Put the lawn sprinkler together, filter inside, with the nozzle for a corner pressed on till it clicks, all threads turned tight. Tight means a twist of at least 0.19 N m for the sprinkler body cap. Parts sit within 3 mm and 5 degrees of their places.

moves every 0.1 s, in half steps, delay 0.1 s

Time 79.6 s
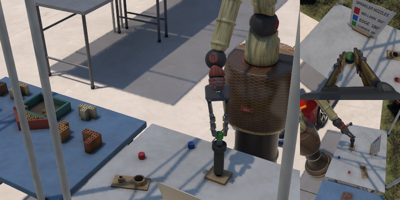C531 R552754622501583445400500498027e587613715

R501504502
R501502502
R501506502
R501508502
R501508504
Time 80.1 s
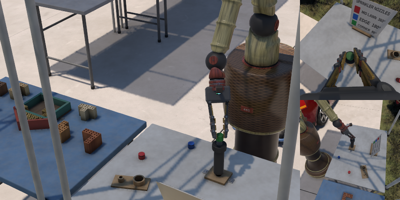C531 R552756622501583445400499498027e587615714

R501508504
R501508504
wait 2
R501512504
R503518505
R504524507
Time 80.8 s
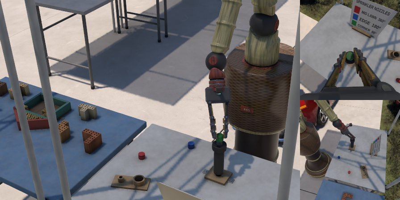C531 R552756622501583444400499498027e586615714

R504532509
R506534510
R506536510
R506530510
hold
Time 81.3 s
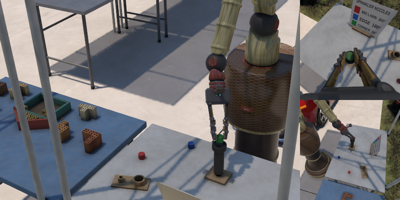C531 R552757622500582443400499498027e586617714

hold
R504522507
R503512505
R501498502
R501486502
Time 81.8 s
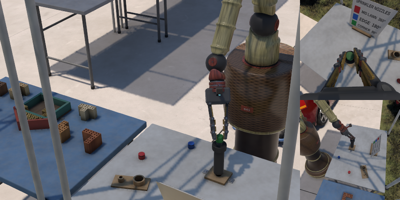C531 R552757622500582443400499498027e586617714

R503476503
R503472505
R502478507
R501488504
R498492501
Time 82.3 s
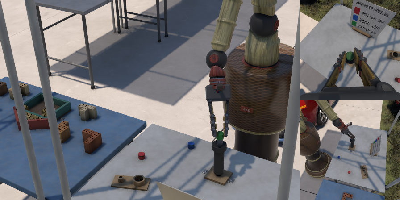C531 R553753622500583445400499498027e588613716

hold
hold
hold
R501498502
R501504504
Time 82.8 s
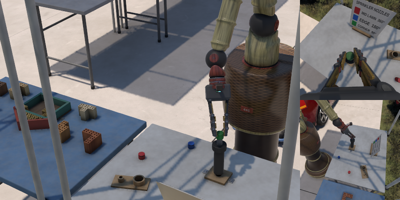C531 R552753622501584445400500498027e587613715

R501514504
R501522504
R499520504
R501514504
R501506504
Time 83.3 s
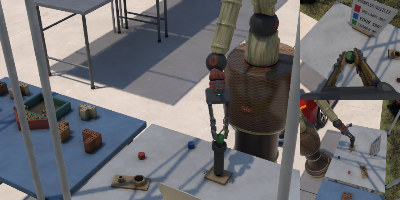C531 R552757622501583445400500498027e586616714

hold
hold
R501502502
R501498502500500500523
hold
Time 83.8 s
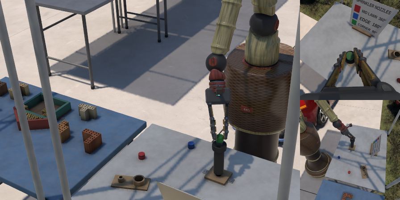C531 R552757622501583445400499498027e586616714

R501498504
hold
hold
hold
R499496502
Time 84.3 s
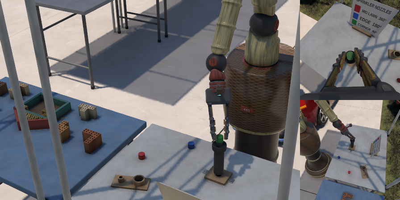C531 R553758622501583444400499498035e587616714

hold
R499494504500500500520
R500486506
R499476510
R500456516
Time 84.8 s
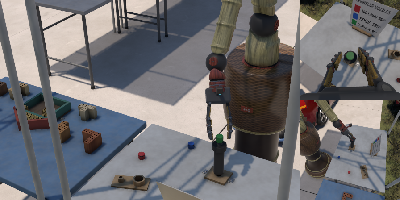C531 R552756622501583445400499498061e587615715

R500438523
R500424529
R501420535
R499416539
R500420537
